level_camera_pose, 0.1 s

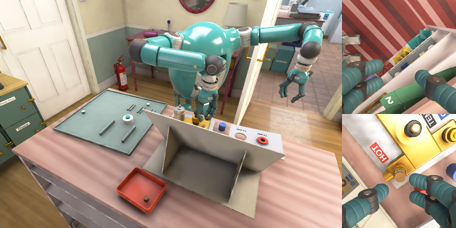R 152 492 636, -1 100 1, 81 0 59, 23, tips 0 -20 145, 12 20 146, -12 20 147. L 595 481 790, 0 100 0, 32 0 -95, 36, tips 0 27 145, 12 -26 146, -12 -26 147. Base. Camera 1460, 1 60 80, 100 -1 0
R538623409499600501581500559023t500500500i500500500m500500500 L649620447500600500532500405036t500500500i500500500m500500500 B500500500

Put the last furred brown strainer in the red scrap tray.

R538624409499600500581500559023 L649620447500600500532500405037
